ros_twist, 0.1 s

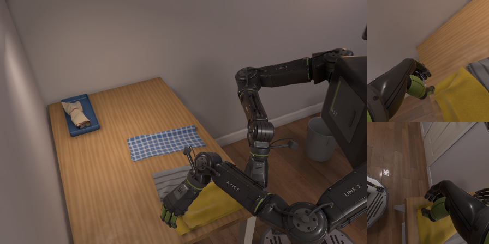R 347 70 842, 1 -15 -99, 19 97 -15, 27, tips 15 26 124, 21 68 125, 4 68 125, -12 68 121, -27 70 110. L 623 164 857, 0 -1 -100, -90 -44 1, 27, tips 15 -26 124, 21 -67 125, 4 -68 125, -12 -68 121, -27 -70 109. Base. Camera 572 751 1672, 2 -80 -60, -100 0 -4

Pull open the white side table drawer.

right_twist: {linear: {x: 0.004, y: -0.002, z: 0.061}, angular: {x: 0.46, y: 0.02, z: -0.19}}
right_gripper: {position: 0.027}
right_thumb: {thumb_x: 0.000, thumb_y: 0.000, thumb_z: 0.000}
right_index: {index_x: 0.000, index_y: 0.000, index_z: 0.000}
right_middle: {middle_x: 0.000, middle_y: 0.000, middle_z: 0.000}
right_ring: {ring_x: 0.000, ring_y: 0.000, ring_z: 0.000}
right_little: {little_x: 0.000, little_y: 0.000, little_z: 0.000}
left_twist: {linear: {x: 0.000, y: 0.000, z: 0.000}, angular: {x: 0.00, y: 0.00, z: 0.00}}
left_gripper: {position: 0.027}
left_thumb: {thumb_x: 0.000, thumb_y: 0.000, thumb_z: 0.000}
left_index: {index_x: 0.000, index_y: 0.000, index_z: 0.000}
left_middle: {middle_x: 0.000, middle_y: 0.000, middle_z: 0.000}
left_ring: {ring_x: 0.000, ring_y: 0.000, ring_z: 0.000}
left_little: {little_x: 0.000, little_y: 0.000, little_z: 0.000}
cmd_vel: {linear: {x: 0.000, y: 0.000}, angular: {z: 0.00}}
